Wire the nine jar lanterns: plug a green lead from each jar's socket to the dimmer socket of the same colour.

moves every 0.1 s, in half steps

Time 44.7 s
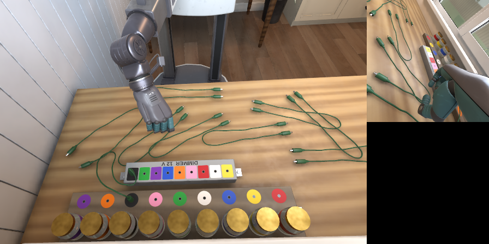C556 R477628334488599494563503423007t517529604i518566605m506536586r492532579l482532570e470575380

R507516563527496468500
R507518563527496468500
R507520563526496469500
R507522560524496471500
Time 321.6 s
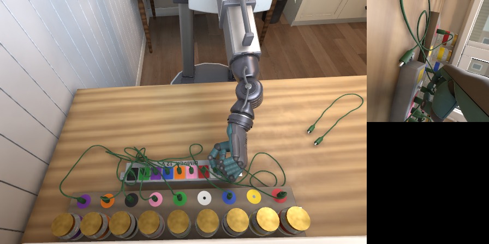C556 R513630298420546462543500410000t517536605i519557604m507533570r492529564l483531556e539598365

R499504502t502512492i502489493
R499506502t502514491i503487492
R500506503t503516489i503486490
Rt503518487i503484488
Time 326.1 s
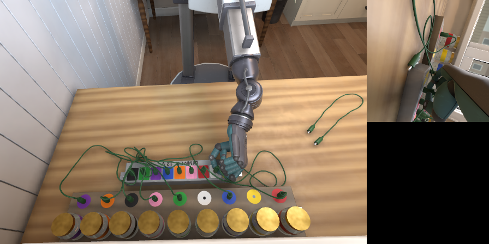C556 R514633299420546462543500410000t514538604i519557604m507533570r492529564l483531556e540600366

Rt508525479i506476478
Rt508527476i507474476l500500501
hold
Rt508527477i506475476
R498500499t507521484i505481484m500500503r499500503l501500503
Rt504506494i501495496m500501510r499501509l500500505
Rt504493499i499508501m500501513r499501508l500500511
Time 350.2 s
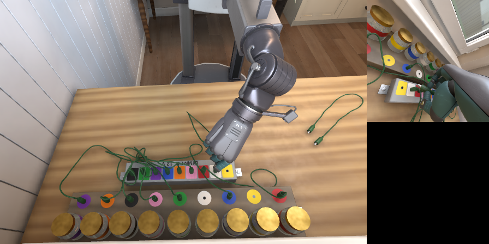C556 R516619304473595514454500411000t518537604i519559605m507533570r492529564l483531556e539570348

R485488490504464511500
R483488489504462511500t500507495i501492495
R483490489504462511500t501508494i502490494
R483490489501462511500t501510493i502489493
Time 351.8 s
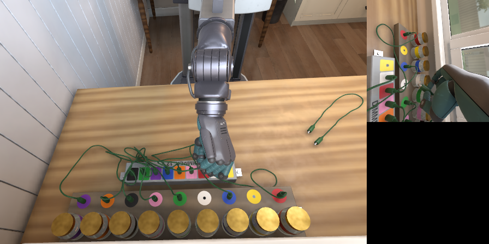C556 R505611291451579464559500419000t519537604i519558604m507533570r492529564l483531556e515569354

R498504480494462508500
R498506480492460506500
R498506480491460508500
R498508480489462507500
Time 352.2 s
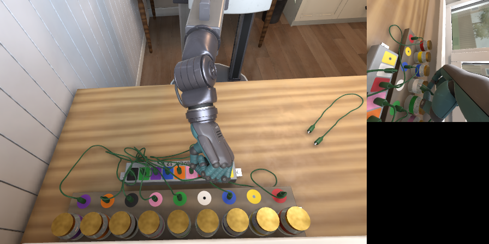C556 R505612286459574447579500439000t519537604i519558604m507533570r492529564l483531556e507572352

R500512482489462507500
R498514483491462505500
R500518484491462505500
R499524486489462504500
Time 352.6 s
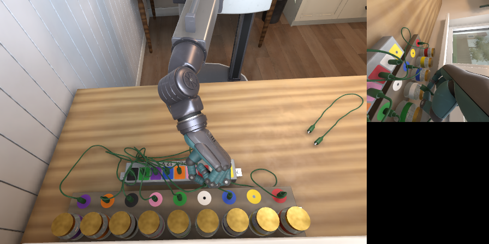C556 R506615282473568432593500463000t519537604i519558604m507533570r492529564l483531556e499576348

R498536490493472502500
R498548493497486500500
R499540494t500510493i502491495
R500522497t500506495i501494497
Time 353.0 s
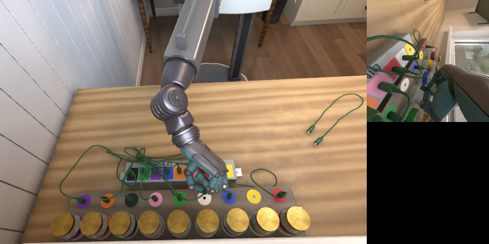C556 R506623280481565427597500475000t519537604i519558604m507533570r492529564l483531556e495585345

hold
hold
hold
hold
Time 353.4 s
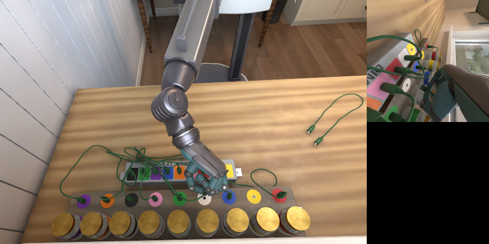C556 R506624280481565427597500475000t518537604i519558604m507533570r492529564l483531556e495585345

hold
R498514496489500504500t500507495i502492496
R497526495479500506500t500508494i502491495
R497530495476500506500
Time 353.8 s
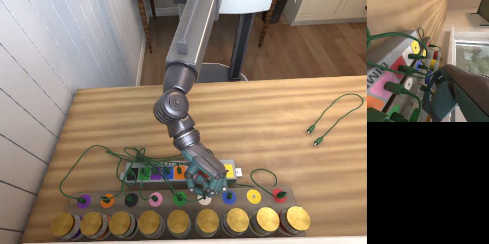C556 R506626279480560422597500475000t518537604i520558604m507533570r492529564l483531556e496590346

R495526493481500505500t500509495i501489493
R497520495486500504500
R498512496490500502500
Rt501511493i503488492
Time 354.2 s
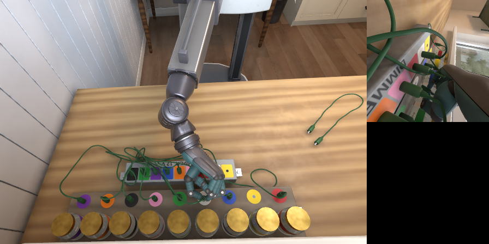C556 R505630278478550416597500475000t517537604i519558604m507533570r492529564l483531556e496597348

Rt501509495i502490494
hold
hold
R500504503
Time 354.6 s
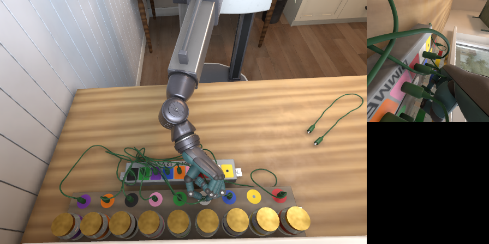C556 R505630278478550416597500475000t517537604i519558604m507533570r492529564l483531556e496597348

R503506505
R502508504
R502506501
R499506502
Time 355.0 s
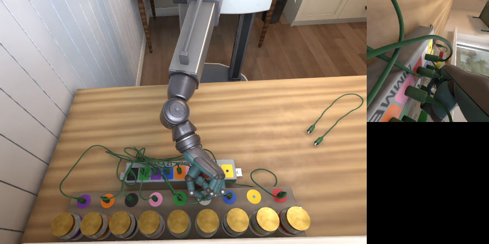C556 R506631279478550416597500475000t517537604i519558604m507533570r492529564l483531556e496598349

hold
R497504503
Rt502511493i503488492
R499504504t502513492i503486491
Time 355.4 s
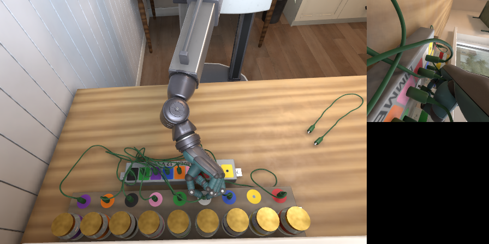C556 R506632279478550416597500475000t517537604i519558604m507533570r492529564l483531556e496599350

R500506503t502515490i503484489
R499506502t503517489i504483488
Rt503519487i504482486
Rt504520486i504481485
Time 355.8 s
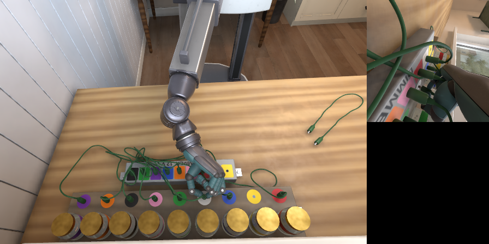C556 R506632280478550416597500475000t516537604i519557603m507533570r492529564l483531556e496599350

hold
hold
R500506503
R501508506
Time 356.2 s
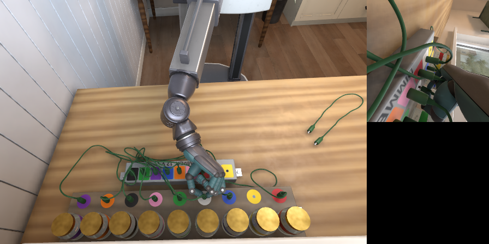C556 R506632280478550416597500475000t516537604i519557603m507533570r492529564l483531556e497599350

R502508507
R502508507
R500508503
R498510499
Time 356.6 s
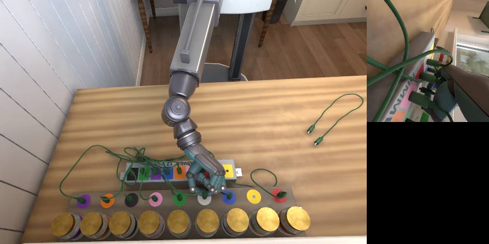C556 R506633281478550416597500475000t516537605i519557603m507533570r492529564l483531556e497599352

hold
hold
hold
hold
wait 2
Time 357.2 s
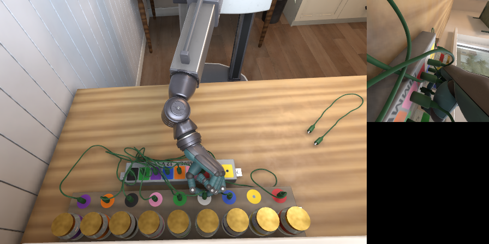C556 R506633281478550416597500475000t516537605i519557603m507533570r492529564l483531556e497599351

hold
hold
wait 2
R500506500
R498510499t505527478i506476478m500500501
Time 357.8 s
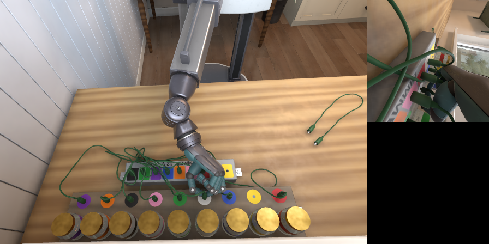C556 R506633281478550416597500475000t516537605i519557603m507533570r492529564l483531556e497600351

R498516499t506528476i507475476
R498518499
R498516499t506528475
hold
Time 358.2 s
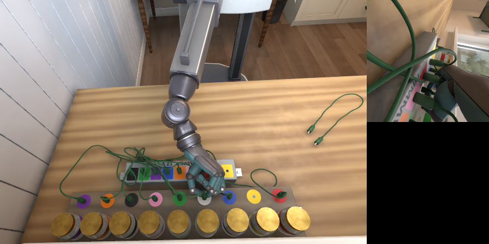C556 R506634281478550416597500475000t516537605i519557603m507532570r492529564l483531556e497600351

hold
R498506499t505526478i506477478m500500501r500500501l500500502
R498500499t504516489i503486490m500501507r500501506l501499505
Rt502501497i500500499m500503514r499502512l500500510
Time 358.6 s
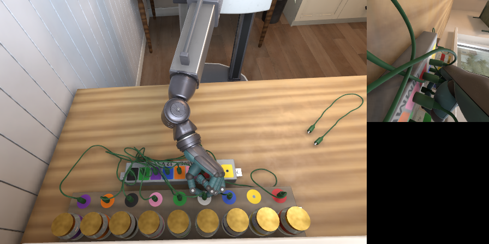C556 R506634281478550416597500475000t516537605i519557604m507532572r492529566l483531558e497600351

R498500499t501495500i499506501m500502509
R498496499t501493500i498507501l499501506
R498490496t501493501i499507501m499501503r500501503
R499484494t500497500i499505501r500501502l500501502
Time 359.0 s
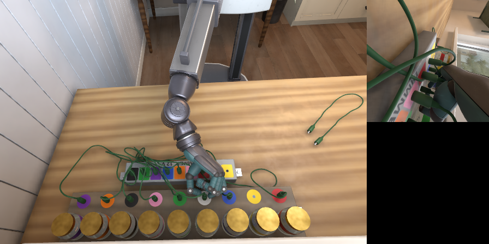C556 R506633281478550416597500475003t517531605i518564605m507535582r491531576l482531566e497599351

R499482494t500500499l500501504
R500484497t500502499i500499500m500501503l500501504
R500490497r500500501
R500496497t500501500i500498500m500501502
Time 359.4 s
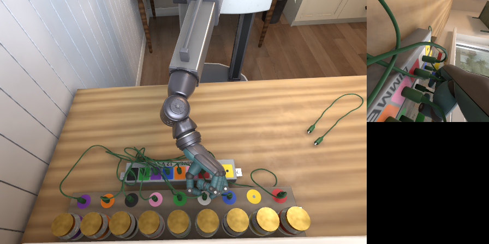C556 R506630280478550416597500475004t518532604i518565605m506536586r491532578l482532570e497597350

hold
Ri500499500
hold
Ri500498499
Rt500504500i501495499
hold
Rt500504500i501495499
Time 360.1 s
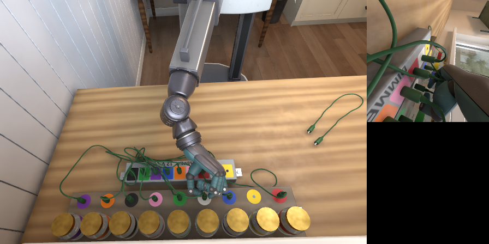C556 R506630280478550416597500475000t518535604i519560604m506536586r491531579l482532570e497597350

Rt500503500i501495499
hold
Rt500502500i500496499
Rt500502500i500496499
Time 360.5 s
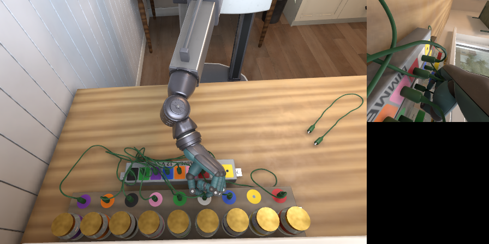C556 R506630280478550416597500475000t517538604i519555603m506536586r491531579l482532570e497597350

Rt500500499i500499499
Rt501507495i502492495m500499498r500499497l501500499
Rt502516489i503485488m500498496r500499496l501499496
Rt503521485i504481484l502499496
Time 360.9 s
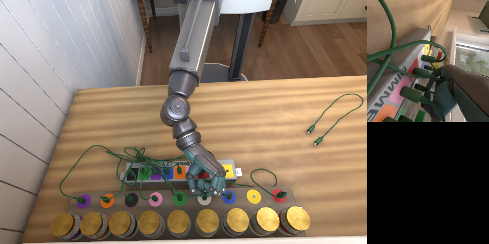C556 R506630280478550416597500475000t518539603i521554602m506535584r491531576l482532568e497597350

Rm500498496r500499496l502499496
Rt503517489i503485488m501498496r500499496l502500496
Rt502513492i502489492m501499496r500499496l501499496
Rt502510494i502491494m500499496r500499496l501499496
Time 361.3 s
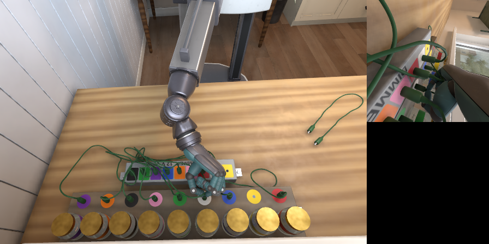C556 R506630280478550416597500475000t517539604i520553602m507533579r492530572l484531563e497597350

Rm500499496r500499496l500499496
Rm500499496r500499496
Rm500499496r500499496l500500498
R497504500t502511493i502490493m500499496r500499496l500501498
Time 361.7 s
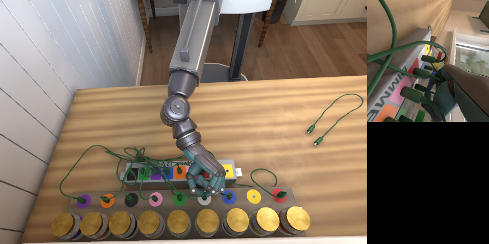C556 R506630280478550416597500475000t517539604i520553602m507532575r492528568l484530559e497597350

R497508500m500500496r500500496
R498512499t503512492i503488492r500500496
R498516499t503515490i503487490m500501497
R498518499t503517488i503485488r500500497
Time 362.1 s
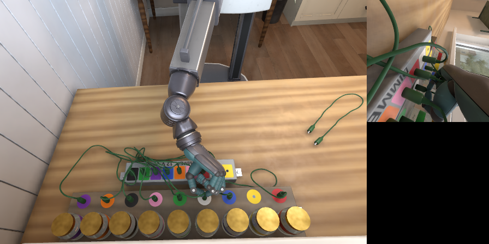C556 R506630280478549416597500475000t516539603i520553602m507532571r492528566l483531557e497598350

Rt504519487i504484487
R497518497t505520485i505482485
Rt505521484i505482484
Rr500501498
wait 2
R500520497
R500522497
R498524496
R497524495
R494526498
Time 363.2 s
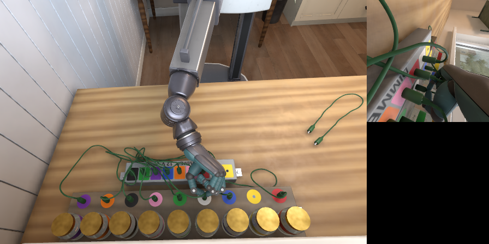C556 R506630280478550416597499475000t516540603i520553602m507533570r492529564l483531557e497598350

R494526501
R496526502
R499526502
hold
R498526499
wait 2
R498514499t505518487i504484487m500500501r499500500l500500502
R498502499t503508494i501494495m500501507r499500503
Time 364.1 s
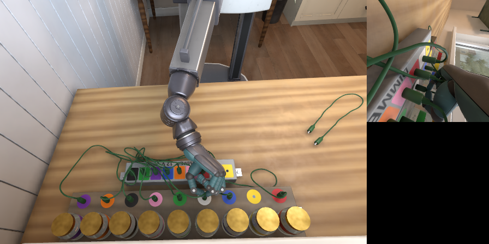C556 R506630280478550416597499475000t516540603i520553602m507533570r492529565l483531557e497598350

R498500499t502495500i499507502m499502512r499501510l500500508
Rt502490501i498513503m499503513r500501508l499501512
Rt501488502i498514504
Rm500501505r500501503
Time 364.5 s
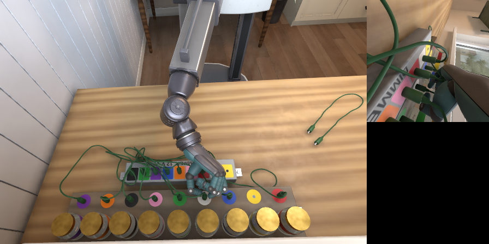C556 R506630280478550416597500475003t517532604i518564604m506535583r492530574l482531567e497597350

R500500500t500497500i499503500m500501503r500501503
R500496503r500501503l501501502
R502490510t500501500i500499500l501501502
R503484515t500501500
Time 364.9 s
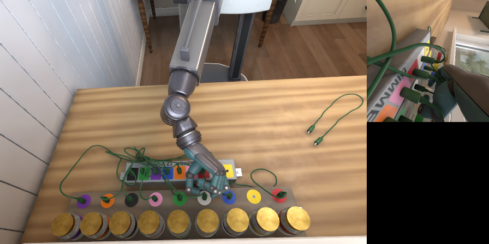C556 R506629281478550416597500475008t518528604i518567605m506536586r492531577l482532570e497596351

R504484524
R505486528
R505492519
hold
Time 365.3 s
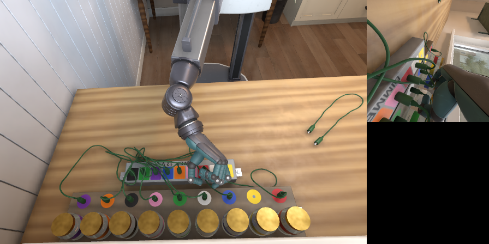C556 R508626286478550416597500475007t518529604i518567605m506536586r492531578l482532570e498594356

hold
hold
hold
R499498502
R499494502
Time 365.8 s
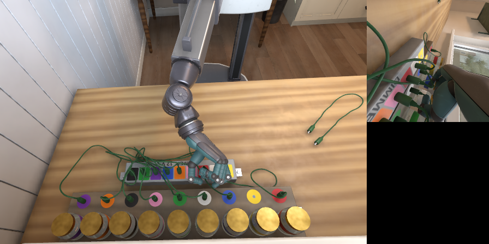C556 R508626286478550416597500475007t518529604i518567605m506536586r492531578l482532570e498593356

R499490502
R500490500
R500488500
R499488502
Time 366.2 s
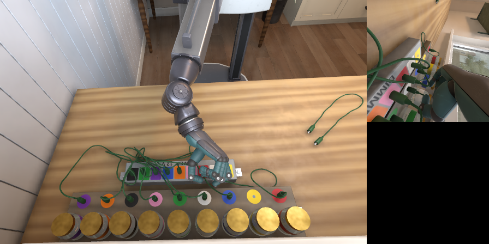C556 R508624286478550416597500475007t518529604i518567605m506536586r492531578l482532570e498591357

R499488502
R500490500
R500490500
R500490500
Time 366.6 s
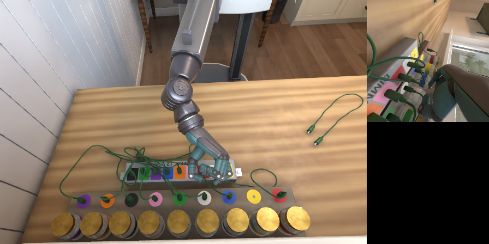C556 R508621286478550416597500475007t518529604i518567605m506536586r492531578l482532570e498589357

R498488499
R498488499
R497488500
R500490500
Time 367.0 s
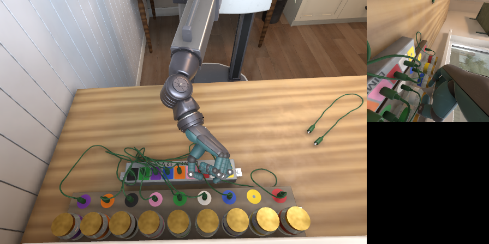C556 R508619286478550416597500475007t518529604i518567605m506536586r492531578l482532570e498587357

R500490500
hold
hold
R498500499
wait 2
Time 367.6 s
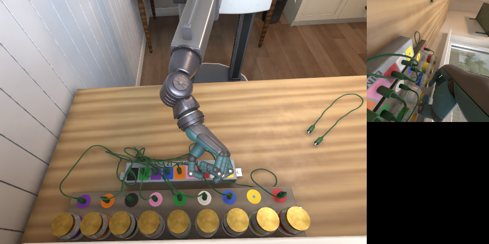C556 R508618286478550416597500475007t518529604i518567605m506536586r492531578l482532570e498586357

R505500507501506498500
R514498517504512498500
R520498522507522498500
R520502522511530496500
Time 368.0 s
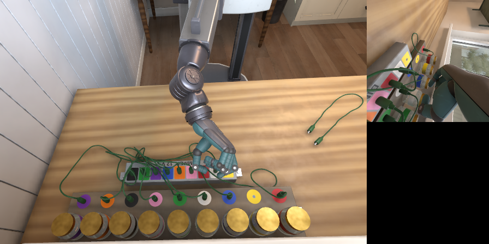C556 R511618290470553421593500464007t518529604i518567605m506536586r492531578l482532570e504585361

R517504520512534495500
R517504517512536495500
R514502514511532493500
R511502512509530495500
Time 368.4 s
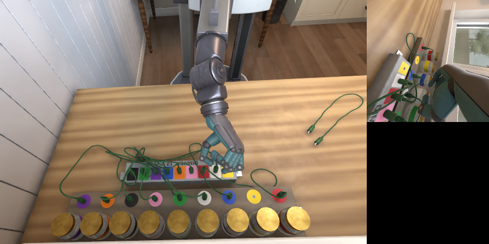C556 R513619294455561435582500443007t518529604i518567605m506536586r492531578l482532570e515582365

R509502511508528494500
R509502511508528494500
R511504512508528494500
R509504511506528492500
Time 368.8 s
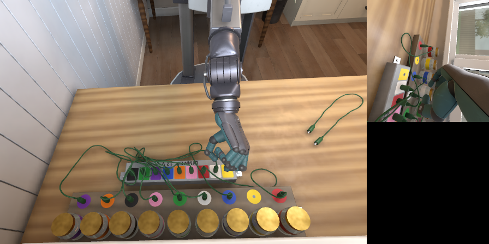C556 R515620297446566448569500428007t518529604i518567605m506536586r492531578l482532570e523581366

R511504512506528492500
R510504513508530491500
R511504515508532491500
R511506515506536490500
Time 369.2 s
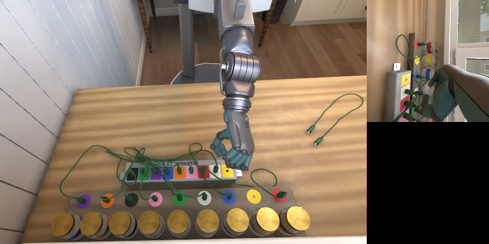C556 R518621300441572464552500414007t518529604i518567605m506536586r492531578l482532570e531579365

R514506514507538488500
R513506516506538487500
R513506516506538487500
R513506516503538487500
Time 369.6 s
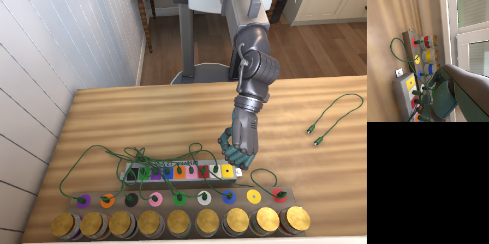C556 R521622305441579484526500403007t518529604i518567605m506536586r492531578l482532570e539578364

R514504514503538487500
R513506516503538487500
R513506516502536486500
R513506516502538486500
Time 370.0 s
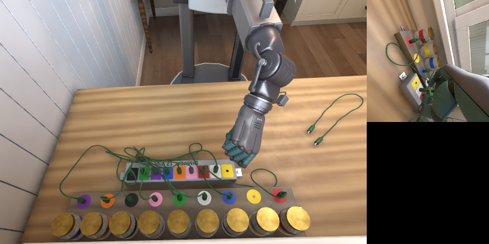C556 R524624309447585500499499400007t518529604i518567605m506536586r492531578l482532570e546577362

R513506516500538487500
R514506514499538486500
R514506514499536486500
R513506516497536487500
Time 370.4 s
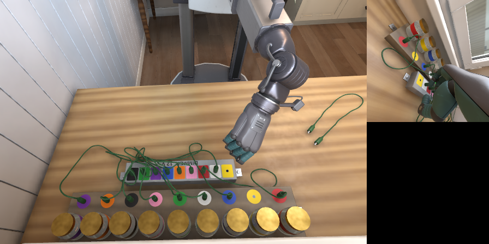C556 R528625312457590512472499404007t518529604i518567605m506536586r492531578l482532570e551577359

R513506516496536486500
R513506516496538486500
R509504511496528492500
R503502505498512496500
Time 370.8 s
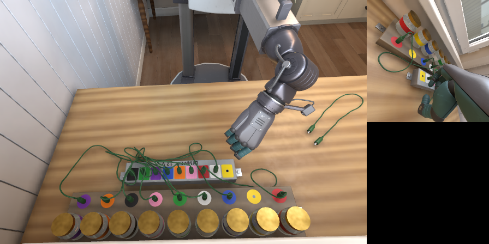C556 R531626315467593517451499413007t518529604i518567605m506536586r492531578l482532570e554576357

hold
hold
hold
hold
R503502505498516496500
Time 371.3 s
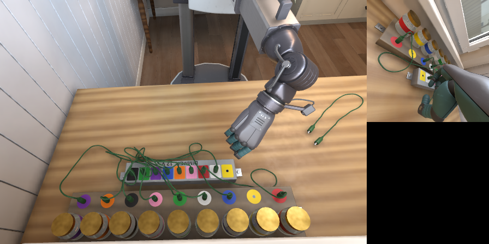C556 R531626316468593518450499413007t518529604i518567605m506536586r492531578l482532570e554576358

R510506513495530491500
R513506516492538488500
R514506517491538489500
R516506516492538491500
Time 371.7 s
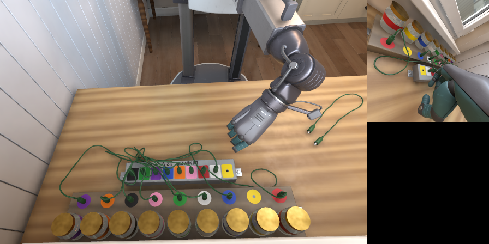C556 R534628319481596518429499430007t518529604i518567605m506536586r492531578l482532570e557577357

R514506514492536491500
R513506516489536491500
R513506516489538491500
R513506516490538494500
